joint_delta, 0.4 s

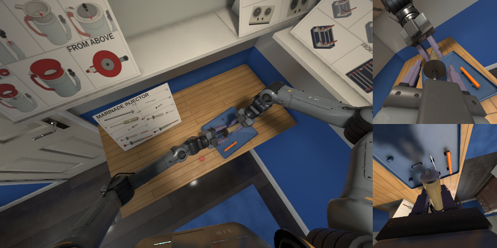R joints 79 55 -111 83 -59 27 12, 426 -316 148, -23 44 -87, -95 -31 10, 32. L joints 26 7 -75 74 -4 6 -14, 406 -252 160, 29 -94 -17, -77 -12 -63, 66. Torso joints 786. Base. Head -9 69. Camera 215 -8 873, 36 -5 -93, -15 -99 0

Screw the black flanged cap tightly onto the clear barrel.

R488543516543547472498468 L414462654494373481879500 B500500500 E500500
